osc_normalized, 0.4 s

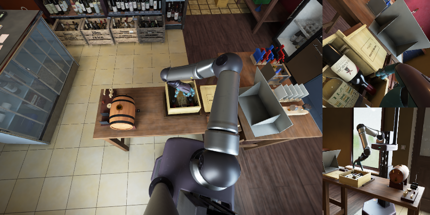R 516 138 135, -17 -13 -98, 33 -94 7, 96, tips 15 -12 123, 23 104 125, 6 106 125, -10 40 68, -21 38 64. Base. Camera 3 171 940, 42 11 -90, 25 -97 0

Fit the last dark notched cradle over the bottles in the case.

[-0.005, -0.070, 0.020, -0.027, -0.011, 0.083, -0.55, 0.000, 0.102, 0.006, -0.001, -0.107, 0.008, 0.000, -0.078, 0.001, 0.000, 0.000, 0.000, -0.001, 0.005, -0.021, 0.000, 0.000, 0.000]
